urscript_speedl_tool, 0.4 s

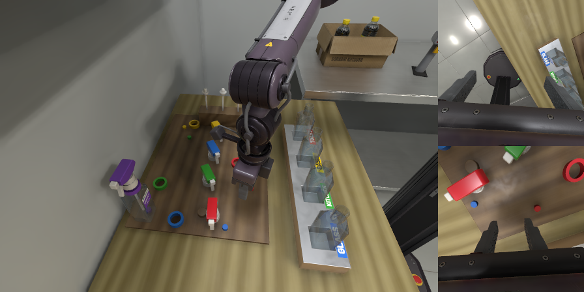R 61 460 316, -3 100 2, 42 0 91, 42. L 363 176 52, 0 100 0, -74 0 67, 110. Base. Camera 562, -1 70 71, 100 2 0

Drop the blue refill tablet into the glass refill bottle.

speedl(in_tool([0.053, -0.177, 0.092, 0.01, -0.10, -0.68]), a=5) # right
rq_move(158) # right
speedl(in_tool([0.001, 0.000, 0.000, 0.00, 0.00, 0.00]), a=5) # left
rq_move(0) # left
set_base([0.000, 0.000, 0.000])
